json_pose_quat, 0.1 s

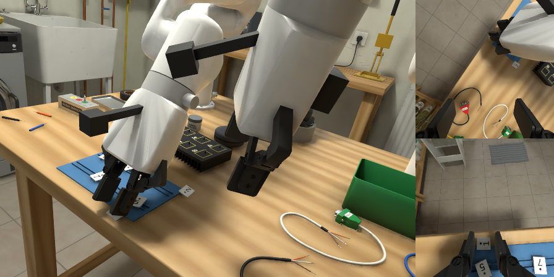R 588 -35 39, 51 -1 -86, -1 -100 0, 33. L 545 127 160, -2 -24 -97, -77 -61 17, 89. Camera 819 267 304, -75 -52 -40, -61 77 15
{"right": {"position": [0.588, -0.035, 0.039], "rotation": [0.003, 0.965, -0.005, 0.264], "gripper": 0.033}, "left": {"position": [0.545, 0.127, 0.160], "rotation": [0.112, 0.897, -0.425, 0.042], "gripper": 0.089}}

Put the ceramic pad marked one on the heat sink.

{"right": {"position": [0.588, -0.035, 0.032], "rotation": [0.002, 0.964, -0.005, 0.265]}}
